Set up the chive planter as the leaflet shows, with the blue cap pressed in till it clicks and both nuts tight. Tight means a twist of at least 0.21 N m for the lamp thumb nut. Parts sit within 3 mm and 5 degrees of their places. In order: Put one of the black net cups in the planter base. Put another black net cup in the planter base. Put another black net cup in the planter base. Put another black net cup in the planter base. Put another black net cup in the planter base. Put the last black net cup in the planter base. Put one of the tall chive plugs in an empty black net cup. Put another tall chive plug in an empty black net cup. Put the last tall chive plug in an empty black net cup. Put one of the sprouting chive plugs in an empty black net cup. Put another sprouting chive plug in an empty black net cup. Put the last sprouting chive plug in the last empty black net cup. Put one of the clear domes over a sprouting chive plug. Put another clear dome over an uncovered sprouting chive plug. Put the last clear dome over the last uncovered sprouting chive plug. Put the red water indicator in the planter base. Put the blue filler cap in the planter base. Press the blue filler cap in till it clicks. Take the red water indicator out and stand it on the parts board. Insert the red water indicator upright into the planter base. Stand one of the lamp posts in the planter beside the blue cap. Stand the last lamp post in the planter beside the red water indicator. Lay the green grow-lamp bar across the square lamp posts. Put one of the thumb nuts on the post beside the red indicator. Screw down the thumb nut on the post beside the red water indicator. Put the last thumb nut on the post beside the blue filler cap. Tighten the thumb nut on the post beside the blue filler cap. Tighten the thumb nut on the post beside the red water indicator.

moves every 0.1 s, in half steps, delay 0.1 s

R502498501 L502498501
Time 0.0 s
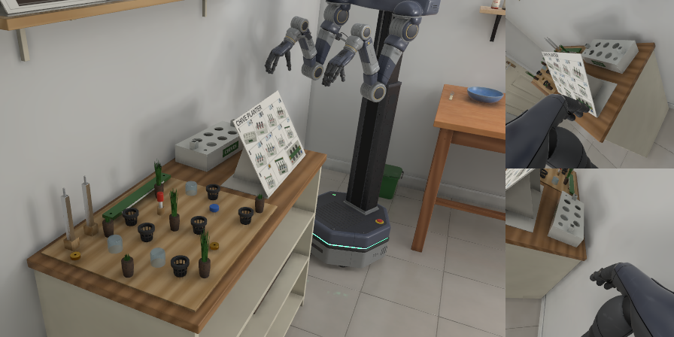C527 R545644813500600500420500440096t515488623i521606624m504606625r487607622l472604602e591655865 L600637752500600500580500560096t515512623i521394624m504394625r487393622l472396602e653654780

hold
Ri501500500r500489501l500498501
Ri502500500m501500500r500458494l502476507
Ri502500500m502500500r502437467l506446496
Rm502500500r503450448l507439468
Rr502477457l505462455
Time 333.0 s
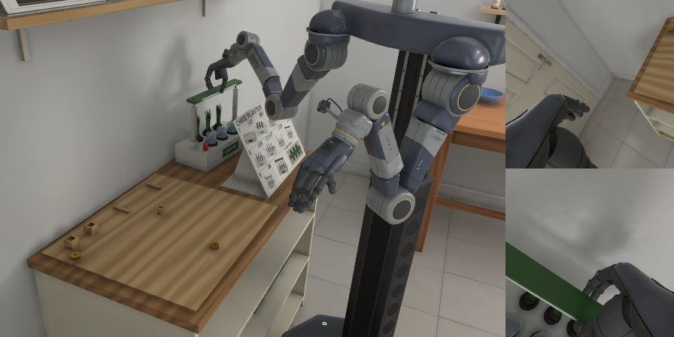C527 R474637703494600500414494551035t515522624i524571625m507571625r490542556l478542551e536631640 L543626476500600500581500558096t515512623i521394624m504394625r487393622l472396602e597643503

R503502500497500500500
R503500500
R504500501499500502500
hold
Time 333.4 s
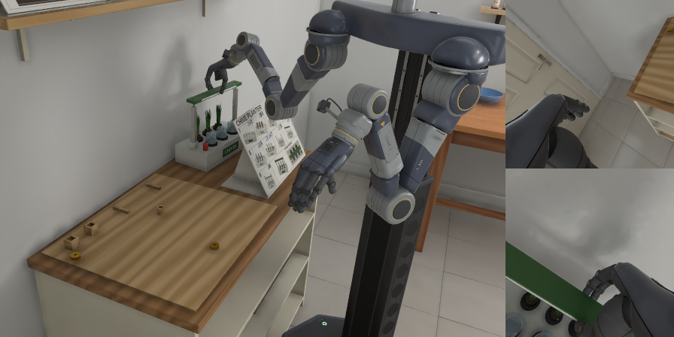C527 R474638703493600499414495551035t515522624i524571625m507571625r490542556l478542551e536631640 L543626476500600500581500558096t515512623i521394624m504394625r487393622l472396602e597643503

hold
R504496498
hold
R503498500
R503500500
R503504500
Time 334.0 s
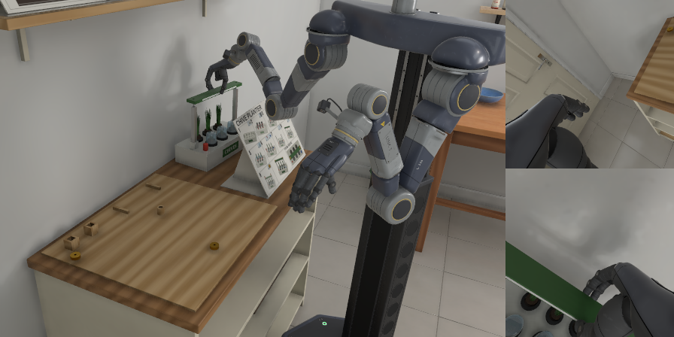C527 R474638703493600498414495551035t515522624i524571625m507571625r490542556l478542551e536631639 L543626476500600500581500558096t515512623i521394624m504394625r487393622l472396602e597643503

R503506500
R504506498501500498500
hold
hold
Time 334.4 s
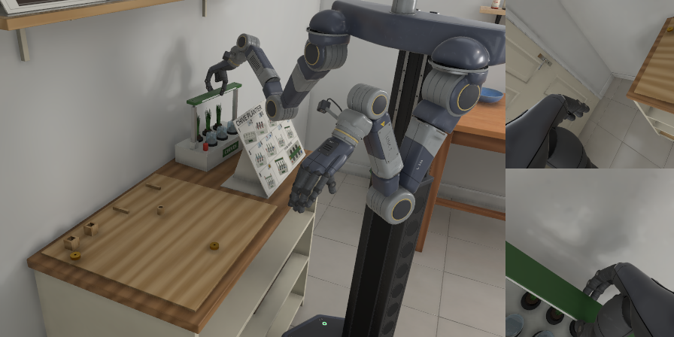C527 R474640703494600499414495551035t515522624i524571625m507571625r490542556l478542551e536632639 L543626476500600500581500558096t515512623i521394624m504394625r487393622l472396602e597643503

hold
R503500502
R503506502
R503508502
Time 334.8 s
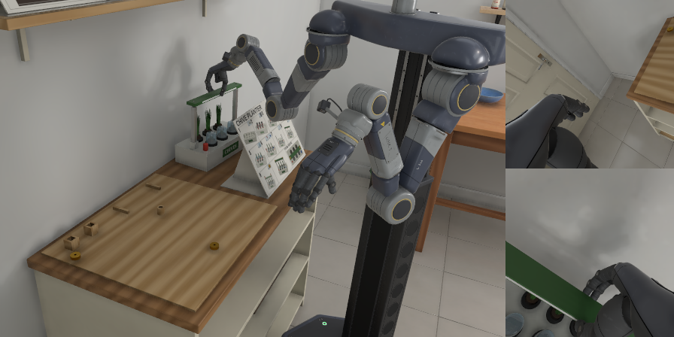C527 R474641703494600499414495551035t515522624i524571625m507571625r490542556l478542551e536632639 L543626476500600500581500558096t515512623i521394624m504394625r487393622l472396602e597643503

R503506500
R503502500
R503500500
hold
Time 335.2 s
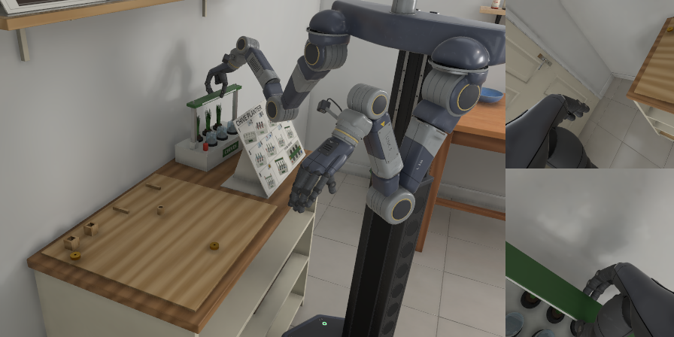C527 R474642704494600499414495551035t515522624i524571625m507571625r490542556l478542551e536632638 L543626476500600500581500558096t515512623i521394624m504394625r487393622l472396602e597643503

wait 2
Rt501510498i500496499m499495499
Rt500499500i500499500m500499500
R503494500t500498500i500501500m500501500
R504490498t500498500i500503500m500503500
R504474498t500498500i500504500m500504500
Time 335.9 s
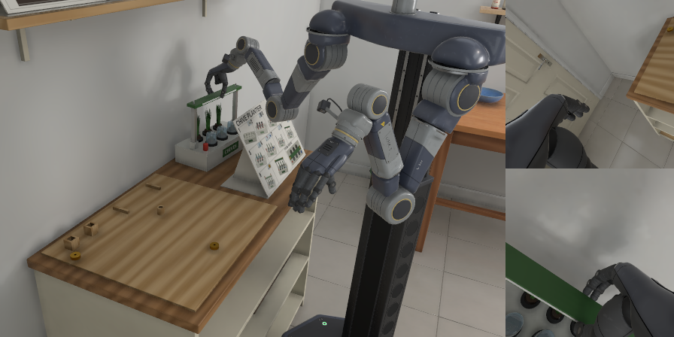C527 R474642703494600499414495551039t515519624i524573625m506573625r490542556l478542551e536632638 L543626476500600500581500558096t515512623i521394624m504394625r487393622l472396602e597643503

R503460495t500494500i500507500m500507500r500499502l500499501
R505460469r501497503l501497503
R508470437r500499506l500499504
R508484413t500499500r500500504l500499503
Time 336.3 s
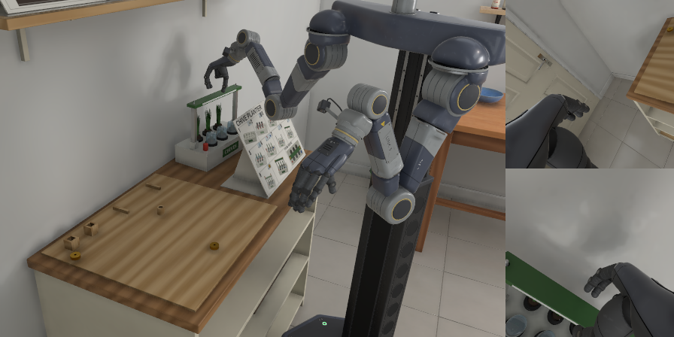C527 R474634697494600499414495551051t515513624i524579625m506580625r490540560l478540553e535633637 L543626476500600500581500558096t515512623i521394624m504394625r487393622l472396602e597643503

R509494398r500499503l501500506
R509500394r500500502
R509504394r500500502
R509506394500500497500r500500502l500500501
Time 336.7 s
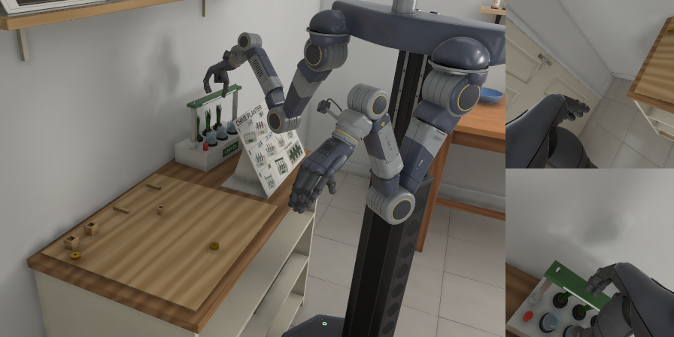C527 R476634674493600500414495551052t515513624i524580625m506580625r490540564l479540559e539640625 L543627476500600500581500558096t515512623i521394624m504394625r487393622l472396602e597643503

R509506394r500500502
R511506395r500500502
R509508394
R509510394498498499500e532516462
